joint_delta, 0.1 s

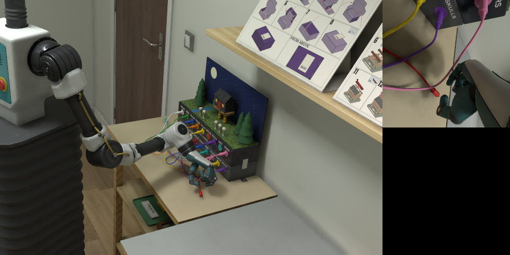R joints 8 20 75 -30 -82 41, 367 -516 32, -46 -36 -81, 62 -79 0, 11, tips 18 28 106, 17 65 108, 6 43 74, -10 40 66, -21 39 60. Torso joints 424. Base. Camera -877 -1298 1067, 73 50 -47, 60 -80 8

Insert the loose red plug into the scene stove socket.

R475504493502550499499t500500500i500500500m500500499r500500499l500500499 B500500500
